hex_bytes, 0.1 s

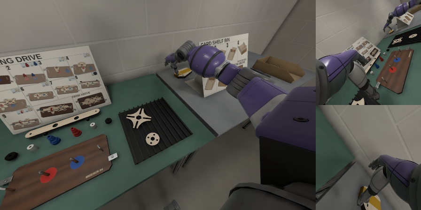R 93 341 671, 17 91 37, -59 -20 78, 96, tips 15 -12 123, 21 106 124, 4 107 126, -12 107 122. L -468 255 -29, 7 94 34, -17 34 -92, 96, tips 15 10 123, 21 -102 125, 4 -104 125, -13 -104 121. Base. Head -34 46. Camera 1289, 0 72 70, 100 0 0

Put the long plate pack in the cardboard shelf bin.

76084787C7C97438D4000800800800800800800800800800800800800800800800800800800000800800800800800800800800800800800800800800800800800
